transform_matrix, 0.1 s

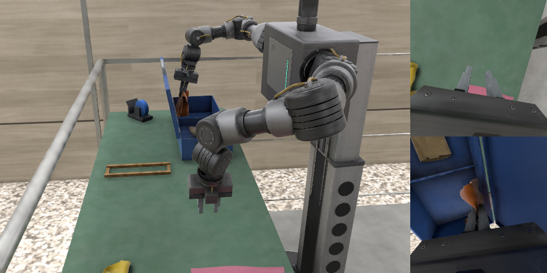R 380 -638 141, 24 -2 -97, 97 -4 24, 3. L 436 343 143, -2 -34 -94, -100 7 0, 30. Base. Camera 615 1271 786, -16 -90 -41, -98 18 0
right matrix: 0.045 0.970 0.237 0.380 0.999 -0.041 -0.024 -0.638 -0.014 0.238 -0.971 0.141; gripper: 0.003
left matrix: -0.069 -0.997 -0.022 0.436 -0.937 0.072 -0.342 0.343 0.343 -0.003 -0.939 0.143; gripper: 0.030
base: 0.000 0.000 0.000

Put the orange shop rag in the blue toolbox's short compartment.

right matrix: 0.071 0.969 0.236 0.379 0.997 -0.066 -0.030 -0.639 -0.014 0.238 -0.971 0.141; gripper: 0.002
left matrix: -0.069 -0.997 -0.021 0.436 -0.938 0.072 -0.339 0.343 0.340 -0.003 -0.940 0.143
